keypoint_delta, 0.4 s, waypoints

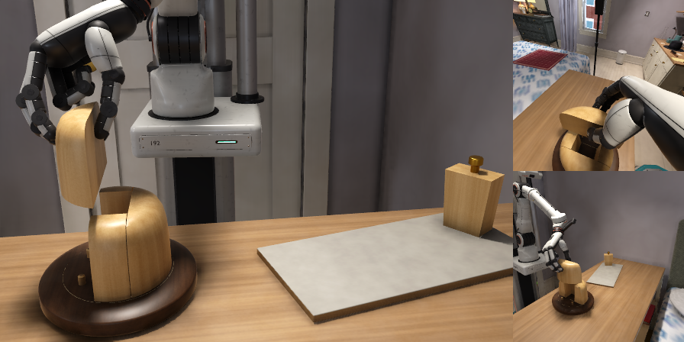R -251 203 749, 8 89 -46, -99 1 -15, 43, tips 21 33 177, 33 97 178, 9 97 178, -14 61 79, -31 59 72. Camera 449, 0 34 94, 100 1 0

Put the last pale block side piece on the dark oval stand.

R486565499481499495510498501t502524494i499489497m500488495r499500500l501500501
